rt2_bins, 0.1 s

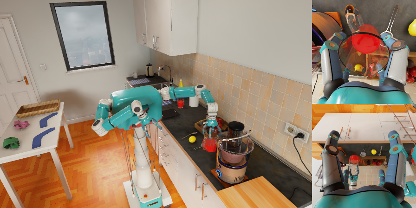R 434 -5 312, 0 43 -90, -70 65 31, 126, tips 0 -73 123, 72 0 123, 0 72 123, -72 0 123. L 546 421 209, 9 -1 -100, -71 -70 -6, 101, tips 0 56 124, 58 0 124, 0 -58 124, -59 0 123. Base. Camera 1537 -354 1046, -85 30 -43, 36 93 -6

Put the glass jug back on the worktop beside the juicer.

0 128 128 128 128 128 128 0 128 128 128 128 128 128 128 128 128 128 128 128 132 127 116 128 128 128 80 128 128 128 128 128 128 128 128 128 128 128 128 128 128 128
